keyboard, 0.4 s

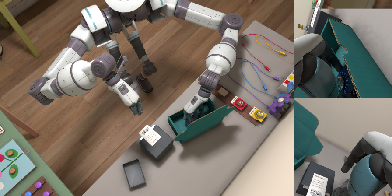R -120 1085 478, 11 98 -14, 60 -18 -78, 22, tips 21 29 153, 22 87 155, 9 54 94. L 187 1350 513, 23 87 -44, 89 0 46, 35, tips 22 -20 153, 21 -95 154, 8 -55 83. Base. Camera 2274, -5 90 44, 100 6 0

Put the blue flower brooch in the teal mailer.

L> r2 thumb 0 6 1 index -1 -6 0
